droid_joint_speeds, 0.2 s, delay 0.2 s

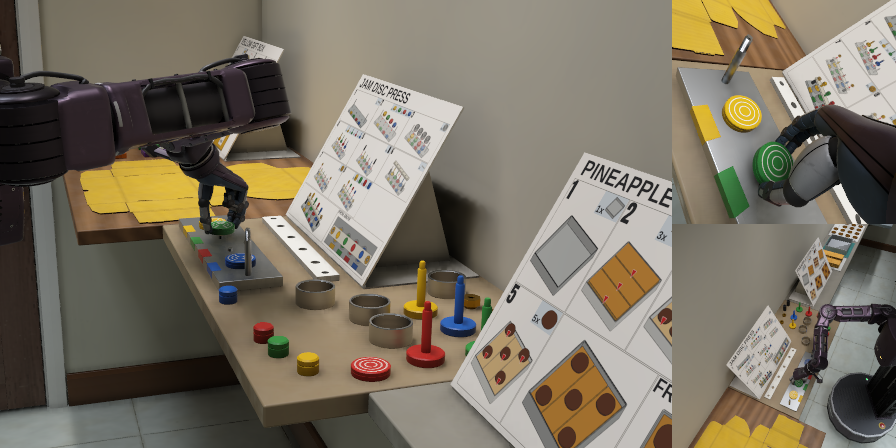R joints 94 10 -108 91 55 -70 93, 548 65 44, 0 0 -100, 100 0 0, 40, tips 13 12 105, 20 65 105, 6 64 105, -9 36 47, -18 35 43. Torso joints 575. Base. Camera -443 -1050 463, 73 63 -27, 66 -75 1

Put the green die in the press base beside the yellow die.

[-0.06, 0.00, -0.02, -0.03, -0.05, 0.03, 0.01, 0.69, 0.000, 0.000, 0.000, 0.000, 0.000, 0.000, 0.000, 0.000, 0.000, 0.000, 0.000, 0.000, 0.000, 0.000, 0.000, 0.000, 0.000, 0.000, 0.00]
